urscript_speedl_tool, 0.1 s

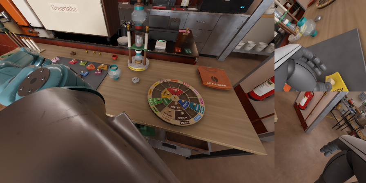R 490 319 -274, 0 100 0, 95 0 31, 96, tips 15 -12 123, 21 106 124, 4 106 125. L -469 457 469, 1 100 0, -93 1 -35, 26, tips 15 -26 124, 24 -68 125, 6 -67 125. Base. Head 52 52. Camera 521, 0 78 62, 100 0 0

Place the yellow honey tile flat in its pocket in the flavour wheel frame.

speedl(in_tool([0.000, 0.000, 0.000, 0.00, 0.00, 0.00]), a=5) # right
rq_move(0) # right
set_thumb([0.000, 0.000, 0.000]) # right
set_index([0.000, 0.000, 0.000]) # right
set_middle([0.000, 0.000, 0.000]) # right
speedl(in_tool([0.004, 0.007, 0.016, 0.00, 0.00, 0.00]), a=5) # left
rq_move(185) # left
set_thumb([0.000, 0.000, 0.000]) # left
set_index([0.000, 0.000, 0.000]) # left
set_middle([0.000, 0.000, 0.000]) # left
set_base([0.000, 0.000, 0.00])
set_head([0.00, 0.00])
